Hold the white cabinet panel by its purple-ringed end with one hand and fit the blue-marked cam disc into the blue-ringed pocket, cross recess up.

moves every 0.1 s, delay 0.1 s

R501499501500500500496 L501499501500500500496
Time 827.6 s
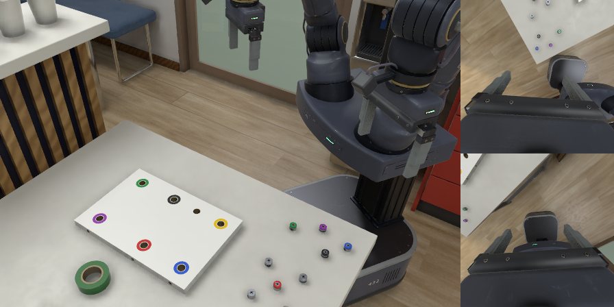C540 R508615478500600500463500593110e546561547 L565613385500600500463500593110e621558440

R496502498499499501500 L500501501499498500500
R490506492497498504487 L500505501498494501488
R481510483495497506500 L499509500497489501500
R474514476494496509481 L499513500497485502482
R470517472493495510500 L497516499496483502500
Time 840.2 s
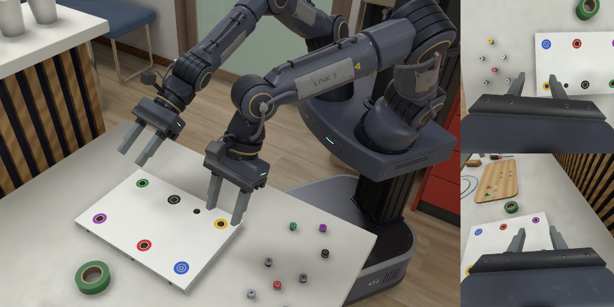C540 R446645420444554438426500567051e524591517 L496649382476593473424500565051e583575422

hold
hold
hold
hold
hold
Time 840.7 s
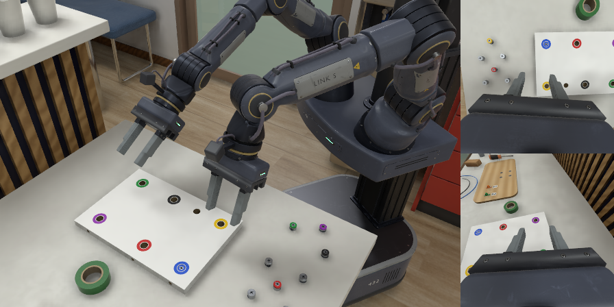C540 R446645420444555438426500567051e524591517 L496649382477593473424500565051e583575423

hold
hold
hold
hold
hold
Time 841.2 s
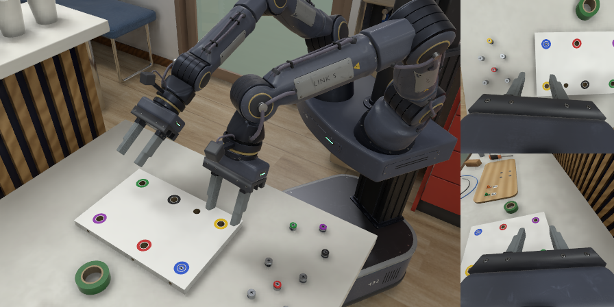C540 R446645420444555438426500567051e524591517 L496649382477593473424500565051e583575423

done
